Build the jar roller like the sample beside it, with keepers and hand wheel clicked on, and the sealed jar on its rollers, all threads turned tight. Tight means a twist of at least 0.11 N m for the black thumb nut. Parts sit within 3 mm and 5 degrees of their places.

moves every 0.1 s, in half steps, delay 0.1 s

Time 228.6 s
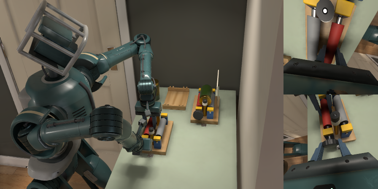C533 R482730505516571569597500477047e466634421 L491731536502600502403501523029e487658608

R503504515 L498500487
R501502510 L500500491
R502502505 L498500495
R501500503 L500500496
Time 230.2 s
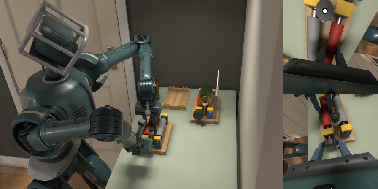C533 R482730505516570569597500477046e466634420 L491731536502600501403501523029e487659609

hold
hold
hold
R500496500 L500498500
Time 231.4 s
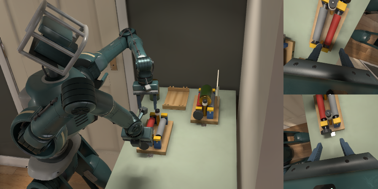C533 R482714485509592539597500477058e448607424 L489709550501599485400502502067e463658629

R500486391445500514500e468458542 L492494595471460498500
R501486405450500512500e483478527 L493500598472458496500
R501492430463500510500e496492512 L493502598472458494500
R501496455477500506500e501500503 L494502599473458492500
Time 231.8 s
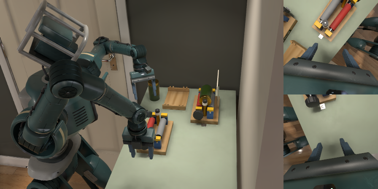C533 R482711465501600505597500477058e443602429 L487708571512593465404502471082e424673637

R497500467e499504486 L496500600473456490500
R496500466e493510462 L495500602473458488500
R488502446498498499500e483520425 L497500603475458484500
R483502427498496499500e472534396 L497500603477458483500
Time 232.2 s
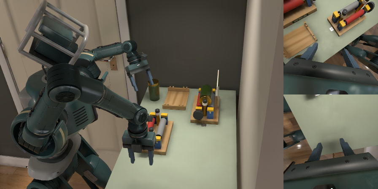C533 R481711456500600500597500477058e441604420 L486708594534582454418501442082e396685629

R478500418499496502500e459544387 L497504603478458481500
R479500421499496502500e453548397 L499510599480460482500
R486500445e463538430 L499520581485468485500e459512467
R492500468e479522464 L499528561489476487500e453444491
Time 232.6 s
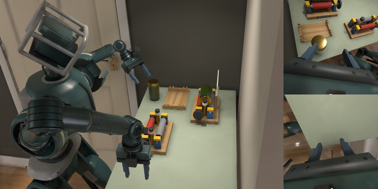C533 R477711441500600500598500480058e432613399 L486710614557569455438500422082e384692619

R497500480e488512480 L498532549492480489500e457408504
R499500488 L498534533497486494500e478436504
L499530515e495478502
R500500500 L502518505500498500500e496494500
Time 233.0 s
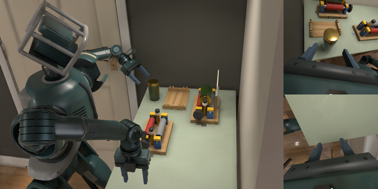C533 R477711438500600500598500480058e430615396 L485717622565564459446500416082e379679620

R499500502
hold
hold
hold
L510506494
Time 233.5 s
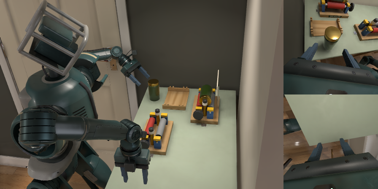C533 R477711438500600500598500480058e430615396 L485718622565564459446500416082e379679620

L522514489
L535526482e526484523
L540536476e533482527
L538538475500502500500e537496524
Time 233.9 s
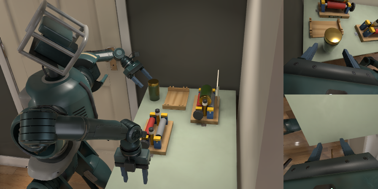C533 R477711438500600500598500480058e430615396 L491722619564564459446500416082e384677624

L535534478e533504520
L528528481
L522522485
L514516491
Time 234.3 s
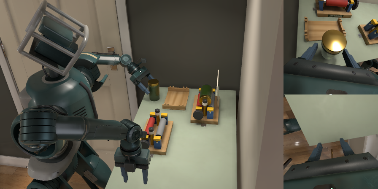C533 R477711438500600500598500480058e430615396 L498729614564564458445500416082e390678628

L507510495
hold
hold
hold
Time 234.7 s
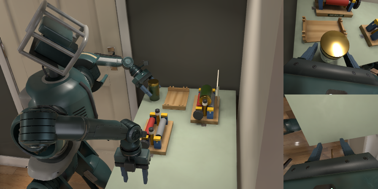C533 R477711438500600500598500480058e430615396 L500731613564564458445500416082e392678628

L500500500500500500460
L500500500500500500460
L500500500500500500460
L500500500500500500460
L500500500500500500460
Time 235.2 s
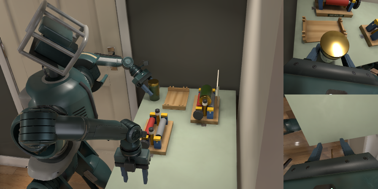C533 R477711438500600500598500480058e430615396 L500731613564564458445500416059e392678628

L500500500500500500490
L500494500500500500490
L500484500500500500490
L500464500
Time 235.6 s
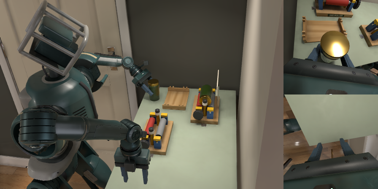C533 R477711438500600500598500480058e430615396 L500730613564564458445500416059e391677628

L500442500
L500428500
L500424500
L500436500
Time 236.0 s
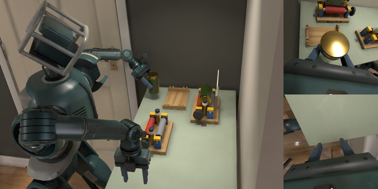C533 R477711438500600500598500480058e430615396 L500716613564564458445500416059e390673628

L500456500
L500476500
L500490500
hold
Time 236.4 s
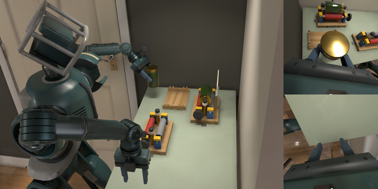C533 R477711438500600500598500480058e430615396 L500710613564564458445500416059e389671628

hold
L499498490503504504500
L497498476507508508500
L495496454514518517500
L492494434520526527500
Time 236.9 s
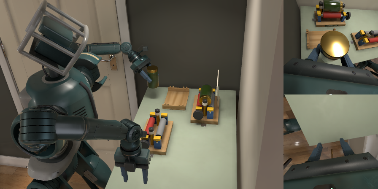C533 R477711438500600500598500480058e430615396 L499710611561567458443500418059e391669629

L492492423527532530500e575460529
L491492416533536531500e593470530
L490490413536536531500e613478527
L489490415537536529500e631490518
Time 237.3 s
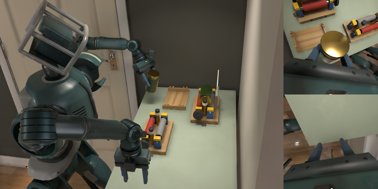C533 R477711438500600500598500480058e430615396 L498708595535586462426501433059e406661635

L493488417539536525500e647504509
L494488419540536522500e664516491
L494486418541538520500
L496486418542538518500
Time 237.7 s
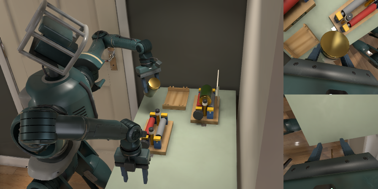C533 R477711438500600500598500480058e430615396 L496706574507599488409501459059e448662635

L498486419544536515500
L498484419544536510500e664502393
Re500500500 L499482418546538507500e642468376
L502482417546538504500e617428363
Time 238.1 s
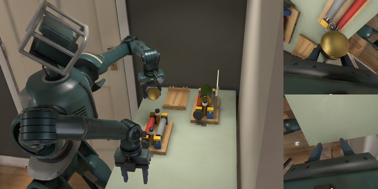C533 R477711438500600500598500480058e430615396 L495703556497598521401501486059e484662613

L504486420547538501500e590408353
L505492423547536498500e566414347
L505514428539532496500e544436351
L504534441530526496500e524456372
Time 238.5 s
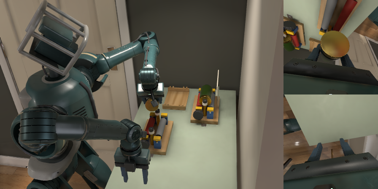C533 R477711438500600500598500480058e430615396 L496701539508584554401501513059e499645580

L503538465518516496500e510474414
L501532485e500482457
L500520496500502500500
hold
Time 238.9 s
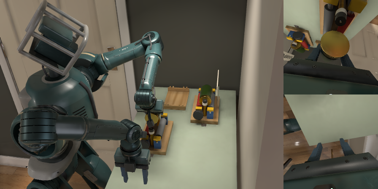C533 R477711438500600500598500480058e430615396 L497709533515577562403501523059e500641568

hold
hold
hold
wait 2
L497506501503500499500e499494493
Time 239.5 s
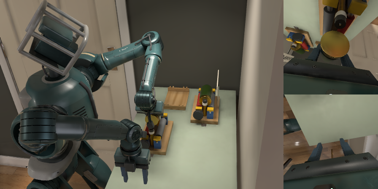C533 R477711438500600500598500480058e430615396 L497710533515577562403500523059e500641568

L497514501e499492488
L500520500e499494488
L500522500e500500487
L500524500e503506490
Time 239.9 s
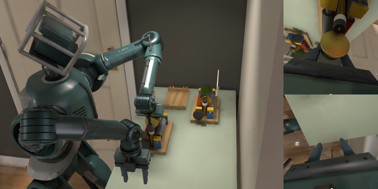C533 R477711438500600500598500480058e430615396 L497714533515576563403501523059e500640565

L500526500e504510493
L500524500
L501518498
L499512497
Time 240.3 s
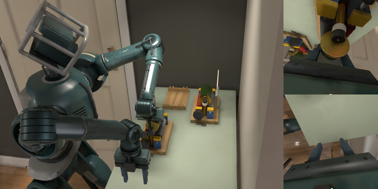C533 R477711438500600500598500480058e430615396 L497719533515576563403501523059e501642564

L498508499
L500506500
hold
hold
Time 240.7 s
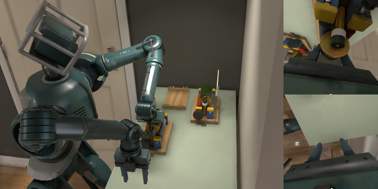C533 R477711438500600500598500480058e430615396 L497721533515576563403501523059e502644564

hold
L500500500500500500513
hold
hold
hold
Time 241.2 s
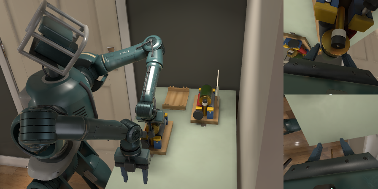C533 R477711438500600500598500480058e430615396 L497721533515576563403501523072e502644564

L500492500
L498478499
L500454500497500501500e487456511
L502428501492500502500e474428527
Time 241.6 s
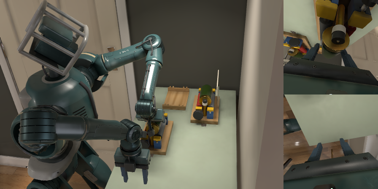C533 R477711438500600500598500480058e430615396 L497718533515576563403500523072e501643564

L503412504479500505538e467432562
L504408505463500510500e461454602
L508410507452500513500
L510416507448500513500
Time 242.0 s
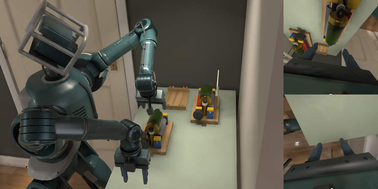C533 R477711438500600500598500480058e430615396 L498699533511588545403500524086e494630577

L510422507448500513500
L509428505450500512500
L507444504460500510500
L505462503474500506500
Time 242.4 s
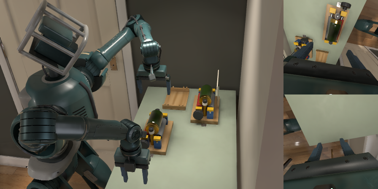C533 R477711438500600500598500480058e430615396 L500682535503600509403501524110e484632602

L502480501486500504500
hold
hold
L501500498
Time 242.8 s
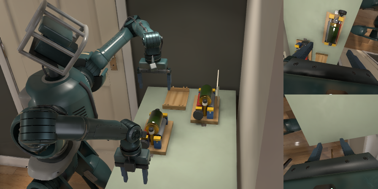C533 R477711438500600500598500480058e430615396 L500678535500600499403500524110e481634608

hold
L500500500
hold
hold
